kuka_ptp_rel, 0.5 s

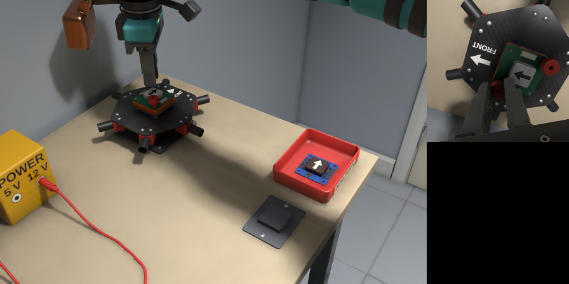R joints 8 24 75 0 81 -40, 886 -111 898, 0 0 -100, -54 84 0, 17. Camera 372 392 1329, 46 -61 -64, -81 -58 -2

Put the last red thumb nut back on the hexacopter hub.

PTP_REL {A1 -0.03, A2 -0.04, A3 0.12, A4 -0.18, A5 -0.42, A6 51.10}
GRIP(12.2)
